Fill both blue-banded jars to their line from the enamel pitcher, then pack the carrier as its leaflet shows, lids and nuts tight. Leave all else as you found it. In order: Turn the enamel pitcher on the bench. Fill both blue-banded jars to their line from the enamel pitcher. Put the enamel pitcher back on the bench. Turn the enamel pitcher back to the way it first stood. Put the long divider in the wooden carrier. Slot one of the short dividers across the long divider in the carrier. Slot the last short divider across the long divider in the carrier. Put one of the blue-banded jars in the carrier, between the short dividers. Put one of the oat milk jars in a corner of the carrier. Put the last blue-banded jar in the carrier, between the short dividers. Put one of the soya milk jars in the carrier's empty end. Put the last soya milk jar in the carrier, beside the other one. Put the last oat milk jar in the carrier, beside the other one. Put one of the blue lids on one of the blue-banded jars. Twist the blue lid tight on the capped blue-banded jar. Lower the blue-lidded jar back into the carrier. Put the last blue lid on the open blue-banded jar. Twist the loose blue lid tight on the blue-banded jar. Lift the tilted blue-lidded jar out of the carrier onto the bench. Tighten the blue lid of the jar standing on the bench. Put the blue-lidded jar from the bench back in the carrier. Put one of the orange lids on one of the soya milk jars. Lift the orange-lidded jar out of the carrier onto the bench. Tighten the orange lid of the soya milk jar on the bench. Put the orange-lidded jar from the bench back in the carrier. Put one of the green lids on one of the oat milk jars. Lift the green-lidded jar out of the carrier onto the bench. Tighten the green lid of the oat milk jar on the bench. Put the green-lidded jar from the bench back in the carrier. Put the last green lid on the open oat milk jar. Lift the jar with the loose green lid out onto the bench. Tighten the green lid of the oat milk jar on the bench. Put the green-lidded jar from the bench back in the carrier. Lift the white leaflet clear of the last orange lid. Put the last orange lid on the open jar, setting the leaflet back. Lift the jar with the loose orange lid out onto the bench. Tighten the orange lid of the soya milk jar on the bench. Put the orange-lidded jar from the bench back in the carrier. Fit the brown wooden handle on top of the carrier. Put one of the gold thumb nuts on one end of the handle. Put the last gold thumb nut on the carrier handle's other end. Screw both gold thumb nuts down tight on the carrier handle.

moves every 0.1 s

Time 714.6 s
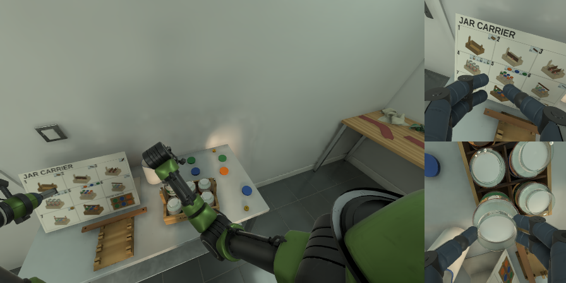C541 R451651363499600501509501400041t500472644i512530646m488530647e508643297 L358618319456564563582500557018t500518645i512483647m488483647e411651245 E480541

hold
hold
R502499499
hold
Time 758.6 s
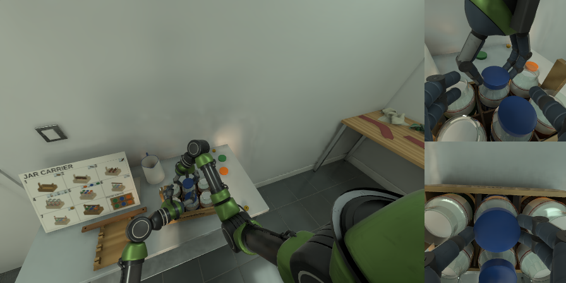C541 R469667367499600503594500534049t500467645i512534646m488534646e525647303 L466658349516537592599500483086t500552645i512449646m488449647e445661218 E480541

R500501500500529500500t500534487i500470491m500471492
R501501500500541500500
R501501500500546500500
R501501499500547500500
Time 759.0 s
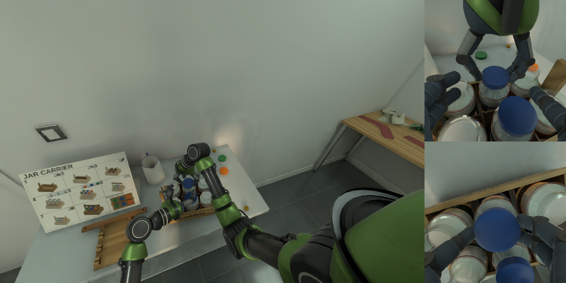C541 R470668367501600502600499495049t500468645i512534646m488533646e526650298 L466658349516537592599500483086t500552645i512449646m488449647e445661218 E480541

R500500499500546501500
R500496499501534501500
R500492499 L501499500
R500484499501500500500 L502502506
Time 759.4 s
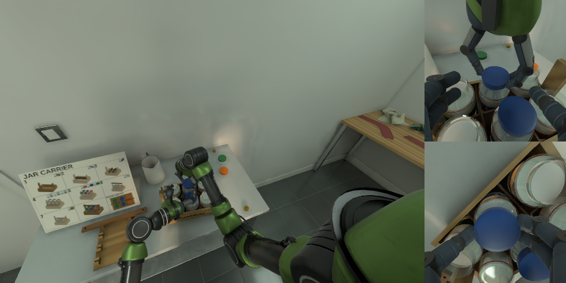C541 R470667367501600502589500455049t500468645i512534646m488533646e527652294 L466658349516537591599500483086t500552645i512449646m488449647e446661218 E480541

R500477499501487500500 L504505513
R500472499500471500500 L505508521
R501471499500458500500 L506510525
R501472499500446500500 L506510525
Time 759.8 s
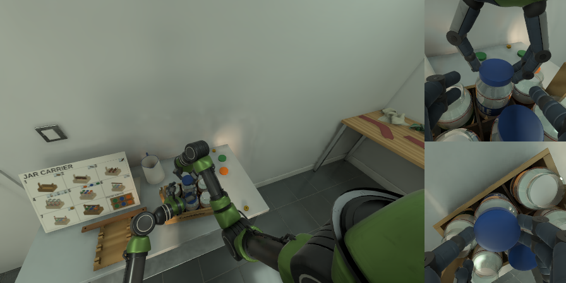C541 R469660367501600503598500480049t500468645i512534646m488533646e525649299 L468660355516537592599500483086t500552645i512449646m488449647e445661223 E480541

R501476499500442500500 L506510524
R500483498500456500500 L505509522
R500490498500475500500 L504508519499500500500t500496500i500504500m500503500
L502505513t500488500i500512500m500511500
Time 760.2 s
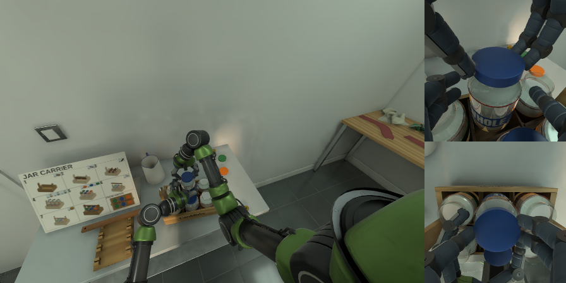C541 R469654366499600503594500533049t500468645i512534646m488533646e523644306 L469664363516537591599500483085t500552645i512449646m488449647e445660230 E480541

Lt500488500i500512500m500511500
Lt500488500i500512500m500511500
Lt500501500i500512500m500512500
Lt500488498i500508499m500508499
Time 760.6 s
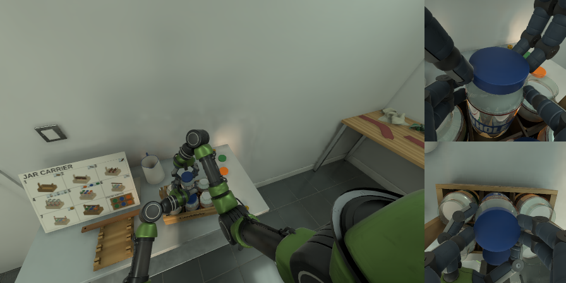C541 R470654366499600503594500535049t500468645i512534646m488533646e522644307 L470665365516538591599500483067t500543646i512460647m488459647e445660232 E480541

Lt500473494i500517497m500517497
Lt500460488i500525494m500525494
Li500526494m500527494
Lt500462488i500529493m500530493
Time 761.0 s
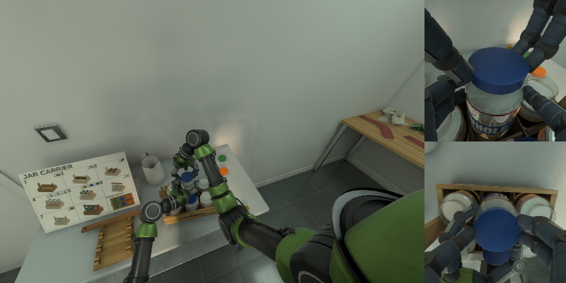C541 R469654366499600503594500535049t500468645i512534646m488533646e522644307 L470665365516538591599500483063t500541644i512461647m488460647e445660232 E480541

R501497499500502500500 Lt500462489
R501498499500510500500
R501498499500521500500
R501498499500530500500
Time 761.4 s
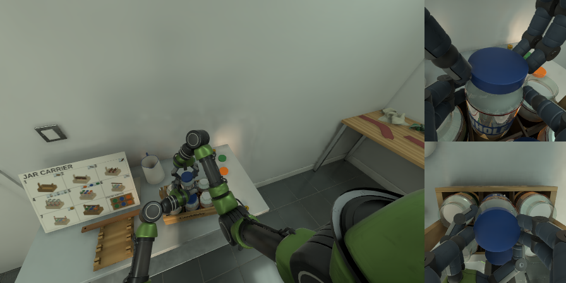C541 R469654367500600503597500525049t500468645i512534646m488533646e523644306 L470665365516538591598500483063t500541644i512461647m488460647e445660232 E480541

R501498499500534500500
R501498499500535500500
R500498499500534500500 L500499499
R500498499501534500500
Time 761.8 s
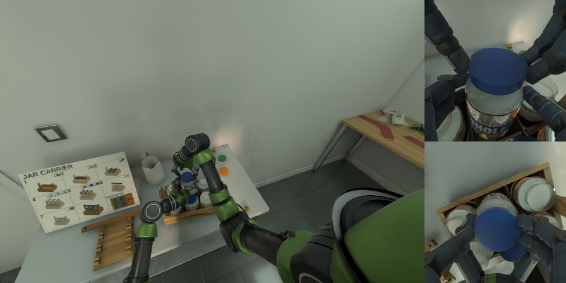C541 R469654367501600502599500486049t500468645i512533646m488533646e523647302 L470665365516538591598500482063t500541644i512461647m488460647e445660232 E480541

R500498500501535500500
R501498499501535500500
R501498499500533500500
R501498499501524500500
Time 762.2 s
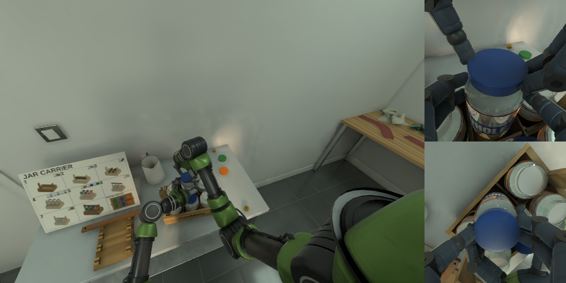C541 R470654367502600502586500449048t500468645i512533646m488534647e523649298 L470665365517538591598500482063t500541644i512461647m488460647e445660232 E480541

R500498499501514500500
hold
hold
hold
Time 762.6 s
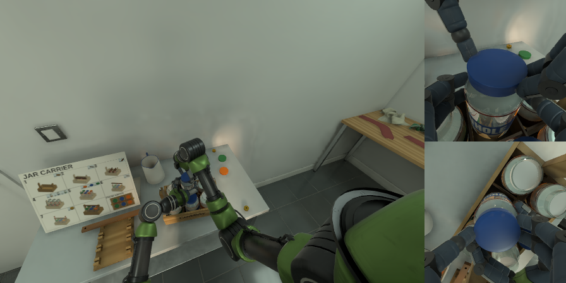C541 R469654367502600502580500439049t500468645i512533646m488534647e523649297 L470665365517538591598500481063t500540644i512461647m488459647e445660233 E480541

R501499499t500519495i500483496m500483496
Rt500502500i500498500m500498500
Rt500499500i500501500m500501500
Rt500498500i500503500m500503500
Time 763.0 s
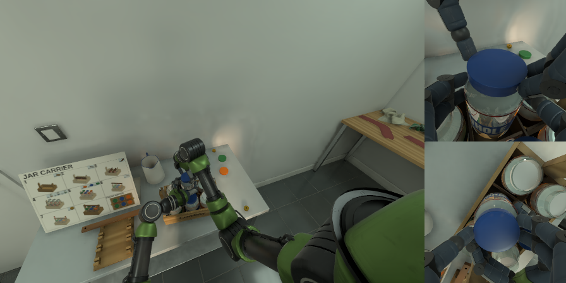C541 R470654367502600502579500439052t500465645i512534647m488535647e523649297 L470665365517538591598500482063t500540644i512461647m488459647e445660232 E480541

Rt500498500i500504500m500503500
Rt500496500i500505500m500504500
Rt500495500i500503500m500502500
Rt500497500
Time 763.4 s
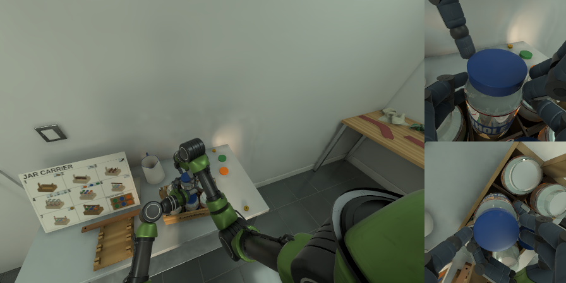C541 R470654367502600502579500439060t500461645i512538647m488539647e523649297 L470665365516538591598500483063t500540644i512461647m488459647e445660232 E480541

R500500498500489500500
R500502497500468500500
R500502498500457500500t500508501i500492500m500492500
R500501498500467501500t500512501i500488500m500488500
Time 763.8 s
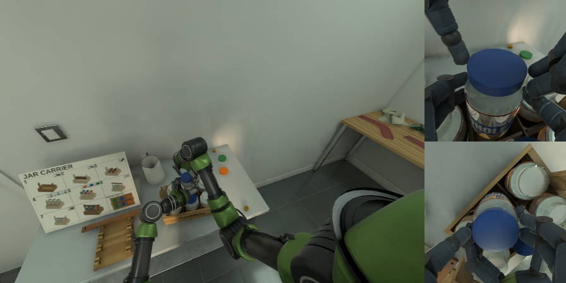C541 R469655367502600503593499462059t500462645i512537647m488537647e524648299 L470665365516538591599500483063t500540644i512461647m488459647e445660232 E480541

R500499499500484501500t500512500i500488500m500488500
Rt500504499i500497499m500497499
Rt500518495i500487497m500487497
Rt500531488i500477493m500477493
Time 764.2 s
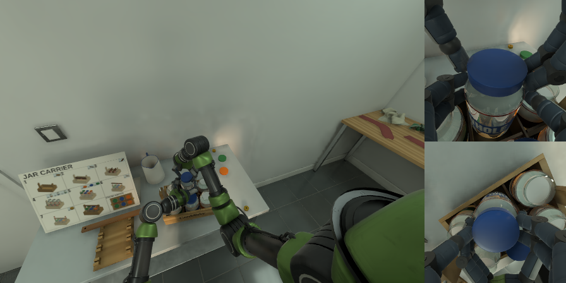C541 R469655367501600503597500475050t500466646i512533647m488533647e524648300 L470665365515538591599500483063t500540644i512461647m488459647e445660232 E480541

Rt500536485i500473491m500472491
R501499499i500471491m500470490
R501499499500503500500
R501499499500511500500
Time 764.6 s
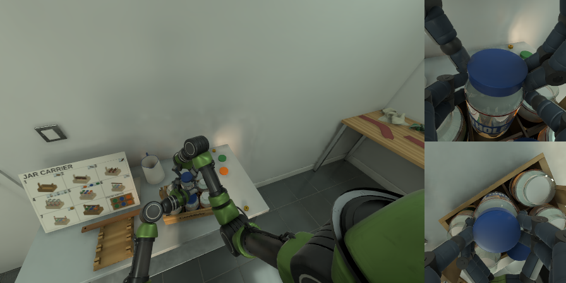C541 R469655367501600503597500474048t500468645i512533646m488533647e524648300 L470665365515538591599500483063t500540644i512461647m488459647e445660232 E480541

R501499499500518500500
R500499499500523500500
R500498499500525500500
R500498500501527501500
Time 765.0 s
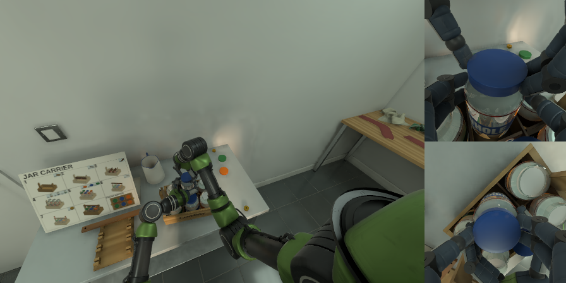C541 R469655367502600502588499453048t500468645i512533646m488533647e523649298 L470665365517538591598501482063t500540644i512461647m488459647e445660232 E480541

R501498500501523501500t500520494i500483496m500483496
R500499499501515501500t500502500i500499500m500498500 Lt500464490i500530492
Rt500498500i500502500m500500501
R500499498500504500500t500497500i500503500m500501500
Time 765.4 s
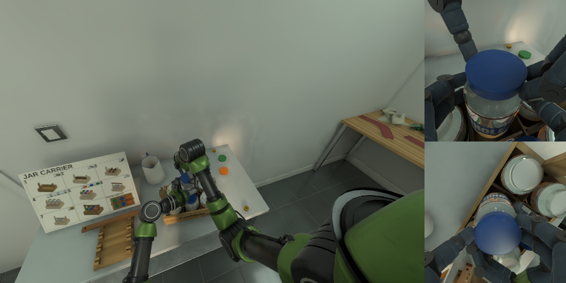C541 R469655367502600502578500437051t500466645i512533646m488537647e523649297 L470665365517538591598500482062t500539644i512461647m488459647e445660233 E480541

Rt500497500i500504500m500501500
Rt500495500i500505500m500503499
Rt500495500i500505500
Ri500502500m500502499
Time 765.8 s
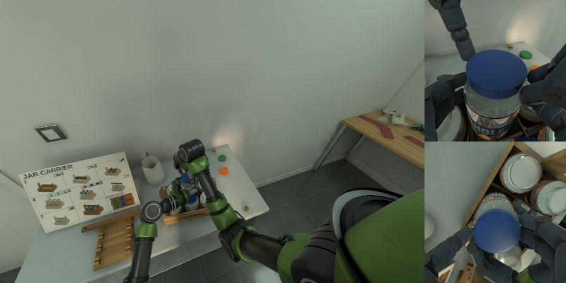C541 R469655367502600502577500436060t500461645i512538646m488539647e523649297 L470665365516538591598500483062t500539644i512461647m488459647e445660232 E480541

Rt500499501
Rt500500501
R501499499500492500500
R501499498500475500500
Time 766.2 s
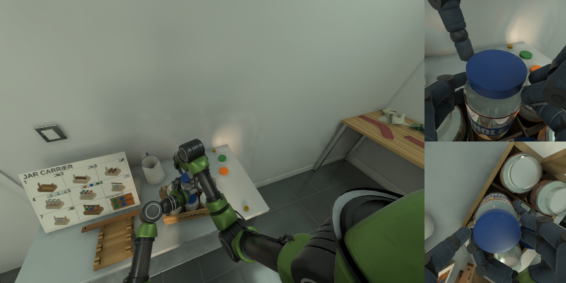C541 R469655367502600502578500437062t500460646i512539646m488539646e523649297 L470665365516538591599500483062t500539644i512461647m488459647e445660232 E480541

R501499498500459500500
R501499498500450500500
R500499499500456501500t500508500i500492500m500493500
R500499499500472501500t500512500i500488500m500488500
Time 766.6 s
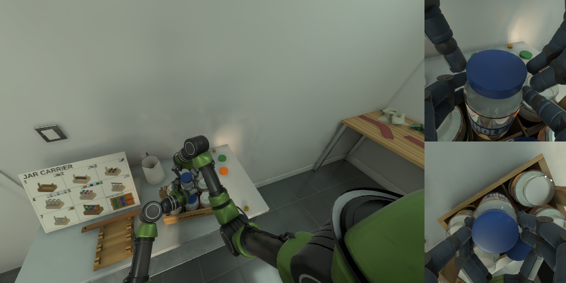C541 R469655366501600503598499482059t500462646i512538647m488538646e524648301 L470665365516538591599500483062t500539644i512461647m488459647e445660232 E480541

Rt500512500i500488500m500488500
R501499498500497500500t500501499i500496500m500500501
Rt500513496i500492498m500492498
Rt500527491i500482495m500481495
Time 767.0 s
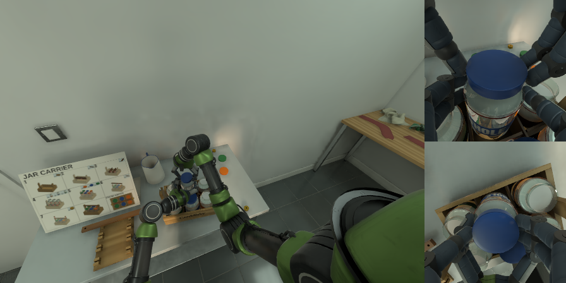C541 R469655367500600503600500493051t500465646i512532647m488534647e524647302 L470665365516538591599500483062t500539644i512461647m488459647e445660232 E480541

Rt500537485i500473492m500472492
Ri500473492m500473492
Rm500472492
Ri500472491
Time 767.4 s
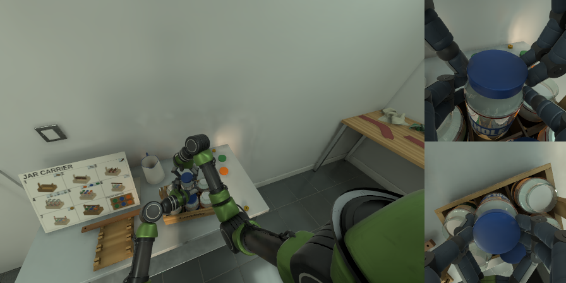C541 R469655366501600503600499493048t500468645i512532646m488533646e524647302 L470665365516538591599501483062t500540644i512461646m488459647e445660232 E480541

R500499499500503501500
R500499499500511501500
R500499499500518500500
R500498499500523500500
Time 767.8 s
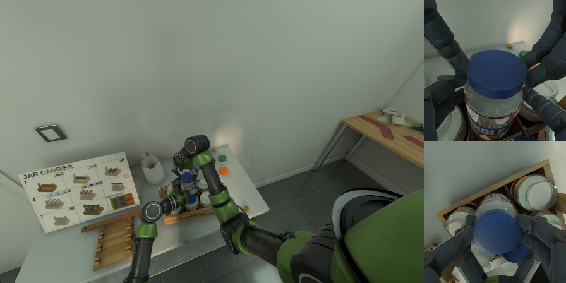C541 R469655367501600502599499484048t500468645i512532646m488533646e524647301 L470665365516538591598501482062t500540644i512461647m488459647e445660232 E480541

R500498499500525500500
R500498499501526501500
R500499499501523501500t500520495i500485497m500482497
Rt500501500i500501501m500497500 Lt500465491m500532491
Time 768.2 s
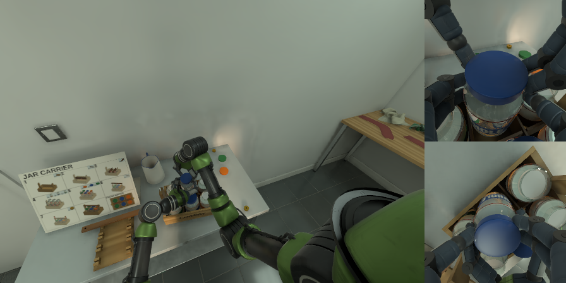C541 R470655367502600502591499457046t500469644i512529646m488535647e524649299 L470665365517538591598500481062t500539644i512461646m488459647e445660232 E480541

Rt500497501i500504501m500500499
R500499498500503500500t500496500i500506500m500501499
Rt500496500i500506500m500502500
R500499498t500495500i500506500m500503500
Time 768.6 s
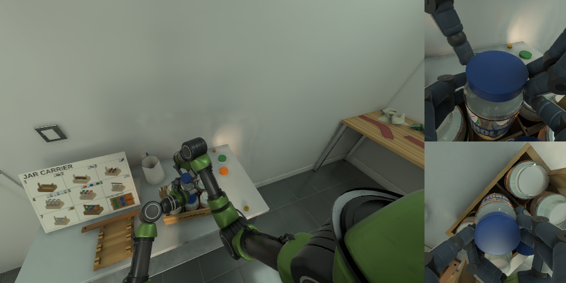C541 R469655367502600502588500452054t500465645i512535647m488538647e523649298 L470665365516538591598500482062t500540644i512462646m488459647e445660232 E480541

Rm500503500
Rt500497501m500501500
hold
Rm500499500
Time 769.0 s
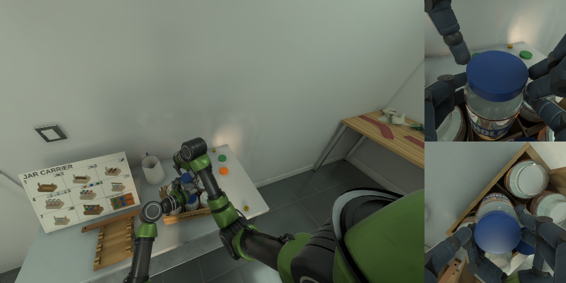C541 R469655367502600502588500452062t500460645i512539647m488540647e523649298 L470665365516538591599500483062t500540644i512462646m488459646e445660232 E480541

R500499499500493500500
R501499498500478500500
R501499498500463500500
R501499498500454500500
